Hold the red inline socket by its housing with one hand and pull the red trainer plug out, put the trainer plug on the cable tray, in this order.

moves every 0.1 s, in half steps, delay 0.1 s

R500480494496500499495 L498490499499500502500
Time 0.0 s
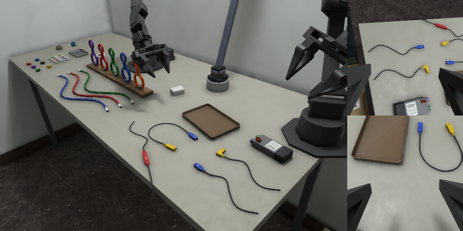C532 R481601482540576448423497436066 L560566378436577494462475589066

L494494500497502503500
R500478492496500499491 L488496501497506503500
R500470485 L471508508495514503500
R499462480494502500496 L446524516495528503500
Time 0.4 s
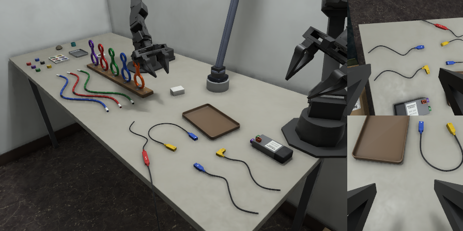C532 R481601483540576448423497436056 L559567378436576495464476590066

R499454471 L425536522493538504500
R496452462494500500495 L413542525493546504500
R495454450496500499500 L408546526493548504500
R492462436498500499495 L404548529493548504500
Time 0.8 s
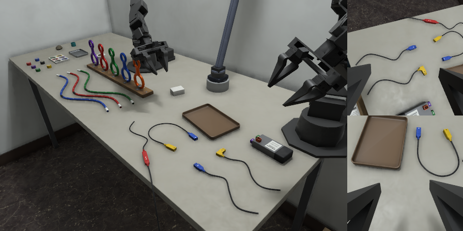C532 R481596479540575448423497436047 L547573381435576507486479597066

R486474421498500499500 L400550530491548506500
R481486412498500499495 L400550530491550506500
R480498406498500499500 L400550530491550506500
R479508404500498500500 L398546529491548506500
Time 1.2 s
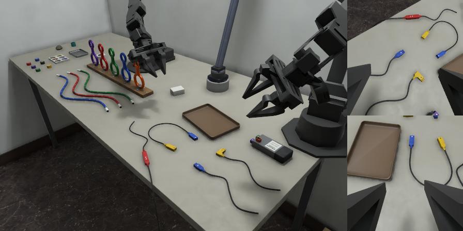C532 R480597467541576450424498435037 L532583386438576522513483598066

R482512406 L395540525491548506500
R483512411498498501500 L394540523491548506500
R486506423498498499500 L396538521491550506500
R488500437 L398538520490548509492
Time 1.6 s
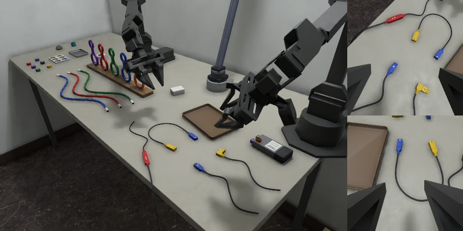C532 R478602454542577452425499434037 L517592390445576535540487591066

R490492455 L400538520490550509500
R492484469 L402540521492550508485
L400540522492550508500
L400538522491550506478
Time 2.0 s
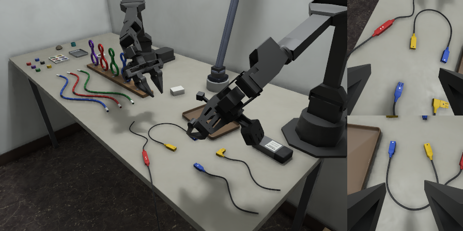C532 R478604449542578453426500433037 L503601393455577546563491577063

L398538522491550506500
L397540525489550507483
L397542525490550509500
L397542525490550509500
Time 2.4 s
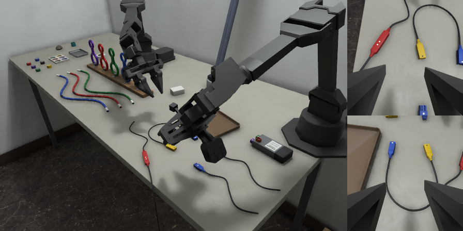C532 R478604449542578453426500433037 L487610396467578553581495558037

L401546524492550508500
L407556522492548508500
L422558518492542508500
L441552513493530506500
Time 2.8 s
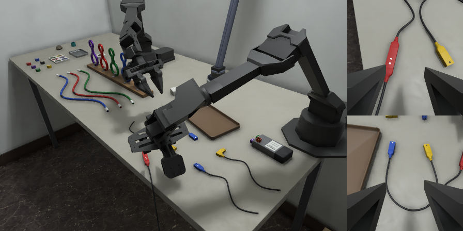C532 R478604449542578453426500433037 L474621399480580557594498535037

L460534506495520505500
L475514500
hold
L487486499
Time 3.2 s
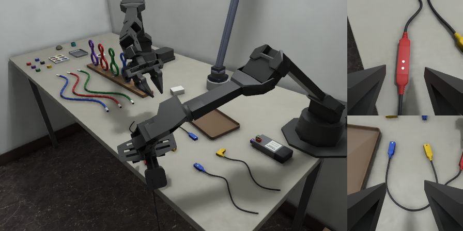C532 R478604449542578453426500433037 L470629400485580558596498527037

L489482499
hold
L490480501498502507497
L490486503498502507497
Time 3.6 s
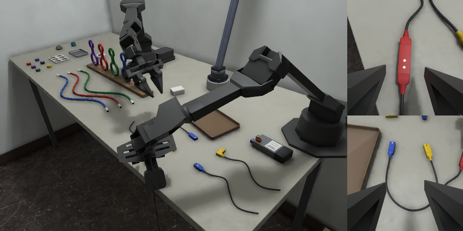C532 R478604449542578453426500433037 L470629400485580558596498527034

L491496504498500507497
L491508506
L494520510499502504497
L495520512
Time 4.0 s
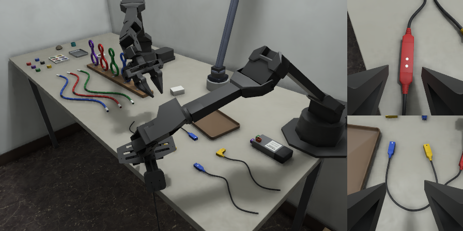C532 R478604449542578453426500433037 L469631399484581557596500528029

L496514509501502504500
hold
L495494505
hold
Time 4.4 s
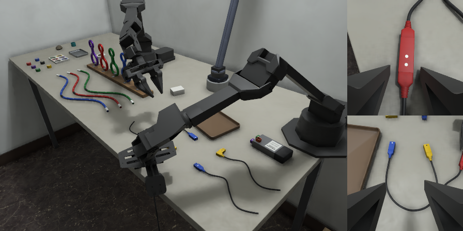C532 R478604449542578453426500433037 L469635400484581557596500527029

L495490505501500504471
R496476491
hold
hold
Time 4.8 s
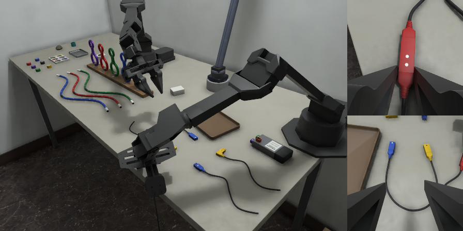C532 R478604449542578453426500433037 L469635400483580557596500528013

hold
hold
hold
hold
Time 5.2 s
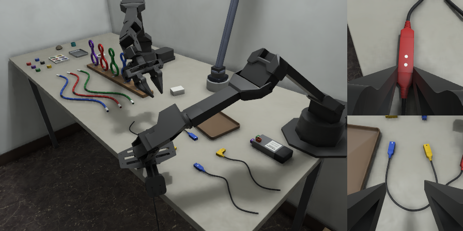C532 R478604449542578453426500433037 L469635400483580557596500528013

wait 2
L499480504
L499466504
L500438506
L498406509
L497374521498496507500
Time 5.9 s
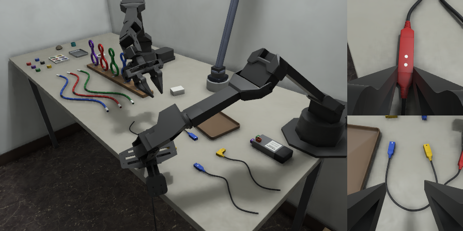C532 R478604449542578453426500433037 L471634401487580559596496528013

L497352538497490511500
L512360569497482511500
L528384598499474511500
L538410620499468511500
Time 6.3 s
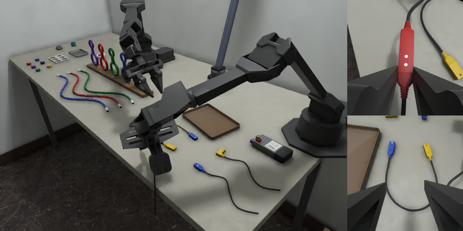C532 R478604449542578453426500433037 L473618408481580556593497536013

L543430633499464511500
L546448637501462510500
L549460632501462510500
L544466615500464508500
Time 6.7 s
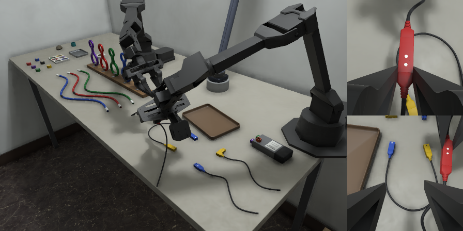C532 R478604449542578453426500433037 L481613431467580550582499557013

L538468591500470508500
L526468561500478508500
L515468535
hold
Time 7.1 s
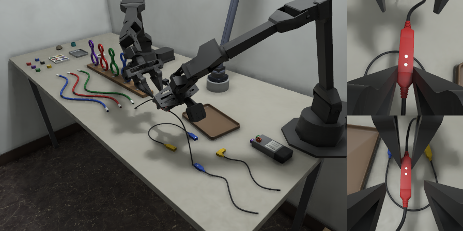C532 R478604449542578453426500433037 L485613441462580545576499565013

L500470506
hold
hold
R502480491496504499500
R510486491496506499497
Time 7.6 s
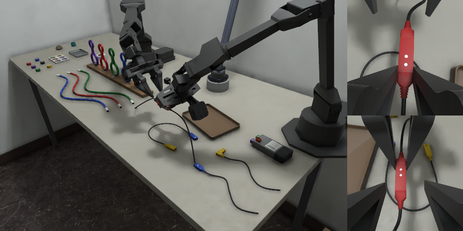C532 R478604449542578453425500433037 L486613441461581545575499566013

R518502489494510500500
R527520491494508500496
R528534495
R520534497
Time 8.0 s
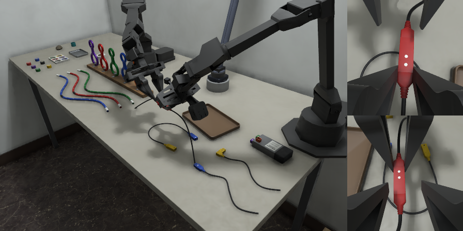C532 R480608448540577450422499437032 L486613441461581545575499566013

R510522497498502499500
R505508497
hold
R505490497496500499497
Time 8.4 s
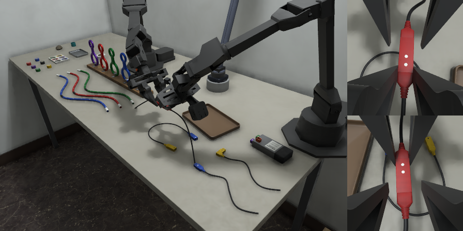C532 R480613448539577450422500438032 L486613441461581545575499566013

hold
R506486498496498499469
hold
hold
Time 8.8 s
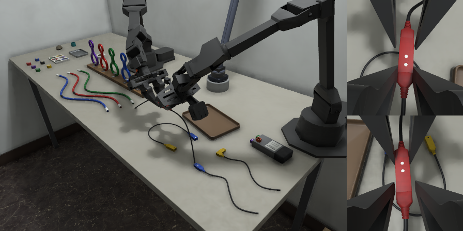C532 R481614448540577450422500438013 L486613441461581545575499566013

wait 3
R491486496498502501500 L497472495500496506500
R479490497499504502500 L497476482500494506500
R460496498501506502500 L497478466499492504500
R441500497501508504500 L499482449499490504500
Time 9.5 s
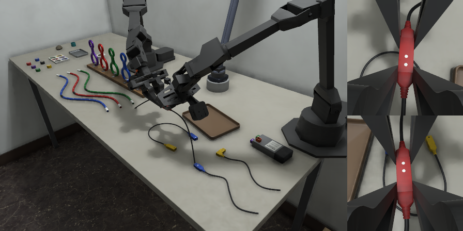C532 R481614448539577450422500438013 L486613441461580545575499566013

R425504499503510503500 L500484436497488503500
R411508500503512503500 L501486423496486501500
R401510501505514505500 L503488415494486502500
R391512502505516505500 L502490406494484502500
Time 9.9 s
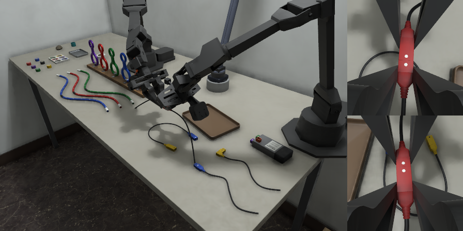C532 R481614448540577451422500437013 L486613441461580545575498566013

R385514503 L503490402494482502500
R381514504506518507500 L503492400492482502500
R386508501 L499486409
R444494498501510502500 L499476463497494505500
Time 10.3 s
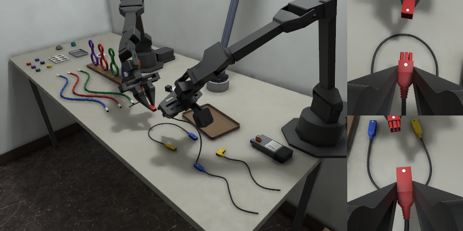C532 R465618449534580451417500444013 L487616428460582540569499573013

hold
hold
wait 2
R500486494 L501470504
R493486487 L509470512498502507500
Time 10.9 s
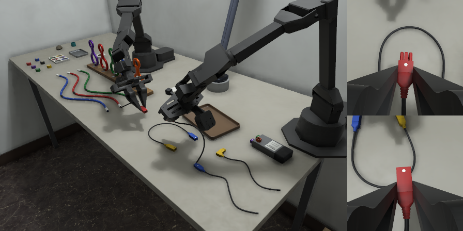C532 R464618449533581451417501444013 L488616428461583540569498572013

R474484472496502499500 L533472533498508507500
R452480452492504500500 L557474560500514506500
R430484438492506500500 L579474583500520508500
R419494434490508501500 L591474596500524508500
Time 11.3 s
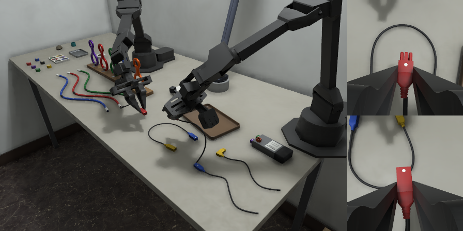C532 R462619446534581452417502445013 L494616433462583541572499569013

R424508439 L596478599500526506500
R441522447 L596486597500524506500
R463532460492502500500 L590504590500522506500
R480534470 L578522579500520506500
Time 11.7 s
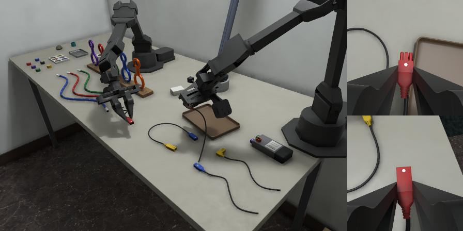C532 R451625438532580450415501447013 L509616448468583545581499559013

R490528478 L562542562502516506500
R493520481 L544556542502510506500
R494508483 L525562524501504504500
R492498486 L511568512
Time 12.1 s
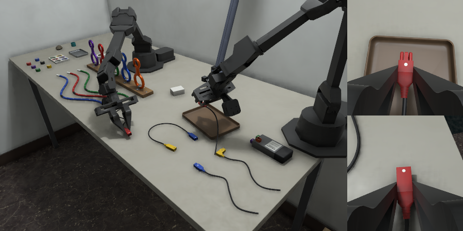C532 R450634436532580450415501447013 L519623458470582548586501551013

L503558503
L500544500
L498526501
R494480491 L496514501
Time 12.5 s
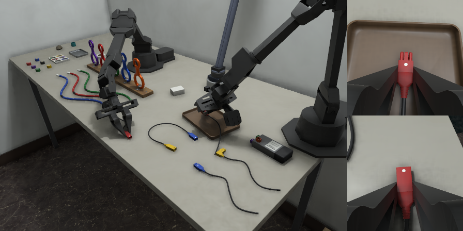C532 R450635436532580449415501447013 L520633458470583548586501551013

L496504501
hold
hold
R494468491496502501509 L498484501501502502509
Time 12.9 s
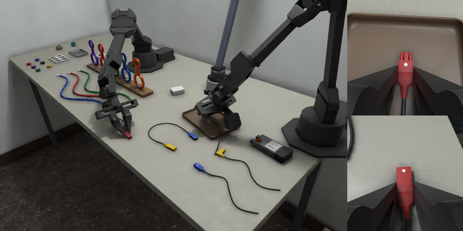C532 R450635436532580449415500447013 L520634458470583548586501552013

R494460491496502501511 L498474501501502502511
R494456491 L498472501
R497456490494500500500 L492472502
hold
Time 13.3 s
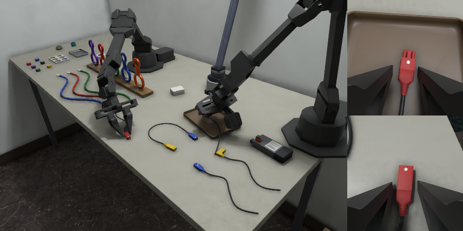C532 R450635436532580450415501448024 L521634458472583548586499551024

L488476501
R497448488 L488470501
R496436491490500501510 L489458499502498506510
R489406499 L492430492
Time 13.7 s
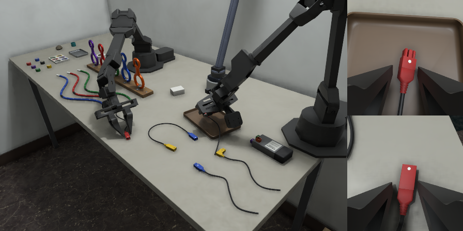C532 R450635436532581450415502447026 L521633458473583548586499551030

R483370506490500501518 L494400485502498508513
R477344514 L496376478
R474342519490502503507 L497370474500500508507
R478366518 L498392478
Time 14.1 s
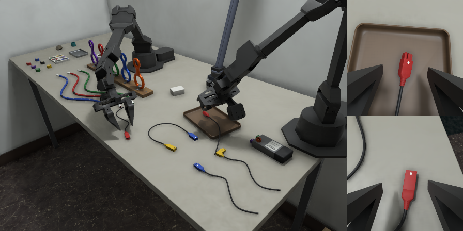C532 R449624438533580450415502447048 L523621456472583548586498552048

R485396512 L496420485
R491424504492502500500
hold
hold
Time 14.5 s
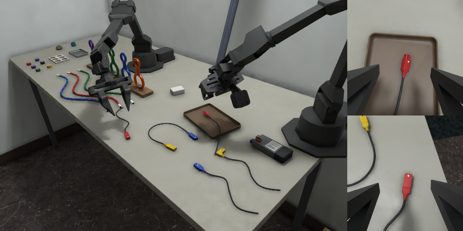C532 R447615441532580450415501447050 L524612454473584548586499551050

hold
L487474497502498508500
hold
hold
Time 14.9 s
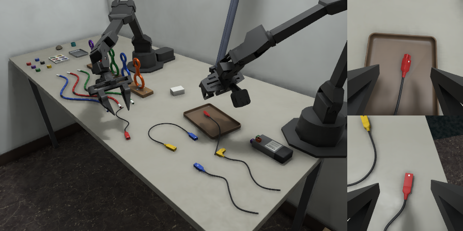C532 R447615441533580450415501447050 L524612454473584548586499551050

hold
hold
hold
hold
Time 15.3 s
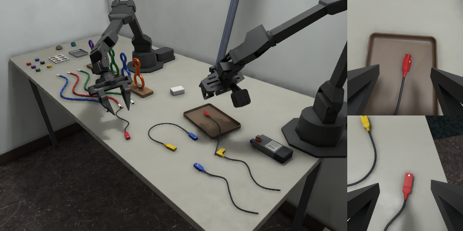C532 R447615441533580450415501447050 L524612454473584548586499551050

hold
hold
hold
hold
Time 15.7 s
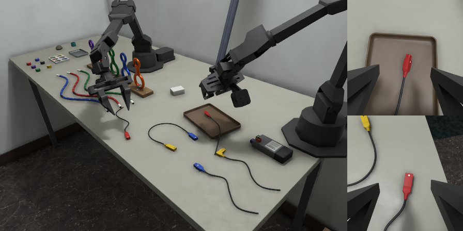C532 R447615441533580450415501447050 L524612454473584548586499551050

hold
hold
hold
hold
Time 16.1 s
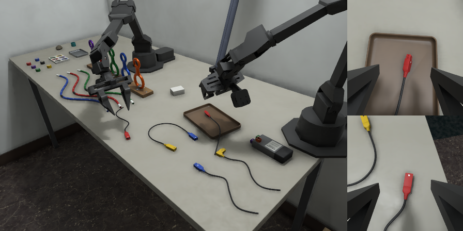C532 R447615441533580450415501447050 L524612454473584548586499551050

hold
hold
hold
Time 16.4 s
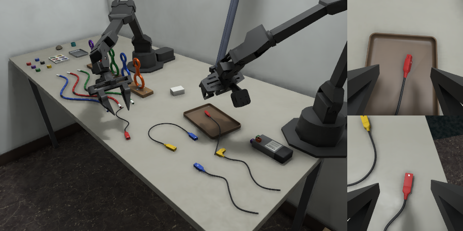C532 R447615441533580450415501447050 L524612454473584548586499551050

hold
hold
hold
hold
hold
hold
hold
hold
hold
hold
hold
hold
hold
hold
hold
L488478501
hold
hold
hold
hold
hold
hold
hold
hold
R495450495
done
